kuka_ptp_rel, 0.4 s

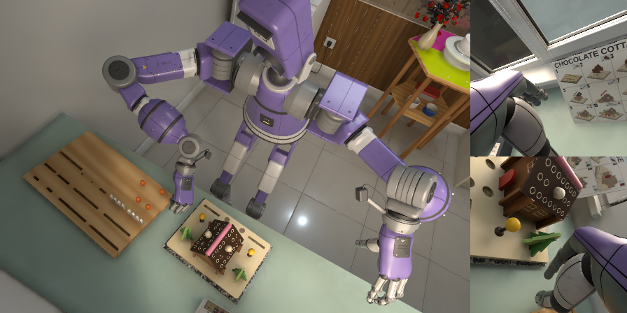R joints 113 49 -118 133 21 -64 54, 443 -119 87, 30 -31 -90, 70 71 -1, 10, tips 15 29 124, 16 64 126, 6 43 74, -10 40 66. L joints 100 69 -32 109 62 -114 50, 463 399 396, 0 0 -100, -86 -50 0, 96, tips 15 12 123, 21 -106 124, 4 -106 125, -13 -107 122. Torso joints 436. Base. Camera 802 145 1057, -55 -16 -82, -47 87 14

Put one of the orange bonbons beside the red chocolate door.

R: PTP_REL {A1 4.20, A2 10.35, A3 -6.41, A4 -2.59, A5 -2.76, A6 20.31, A7 -17.49}
R: GRIP(10.1)
L: PTP_REL {A1 0.15, A2 -0.06, A3 0.02, A4 -0.04, A5 -0.01, A6 -0.12, A7 -0.04}
